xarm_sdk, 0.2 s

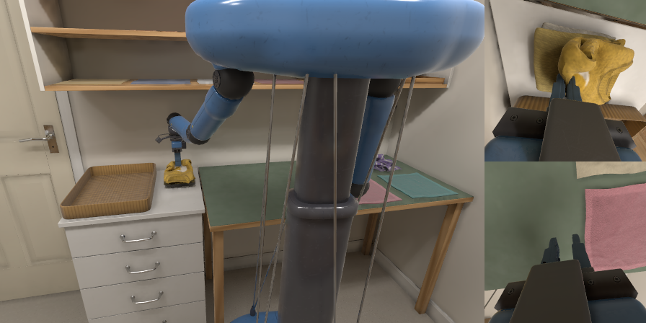R 451 -251 137, 24 0 -97, 17 -99 4, 26. L 618 468 95, -5 -1 -100, -99 -13 5, 7. Base. Camera -725 264 620, 93 -9 -36, -9 -100 2
right.set_servo_cartesian([450.6, -251.4, 136.8, 177.5, -13.6, 10.2])
right.set_gripper_position(233)
left.set_servo_cartesian([618.1, 467.9, 94.5, 177.0, -0.2, -82.5])
left.set_gripper_position(63)
base.move(0.0, 0.0, 0.0)

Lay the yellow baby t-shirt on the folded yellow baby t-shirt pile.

right.set_servo_cartesian([450.4, -251.5, 136.8, 177.5, -13.6, 10.2])
left.set_servo_cartesian([627.7, 468.9, 85.1, 177.1, -0.2, -82.5])
left.set_gripper_position(39)
base.move(0.1, 0.0, 0.0)
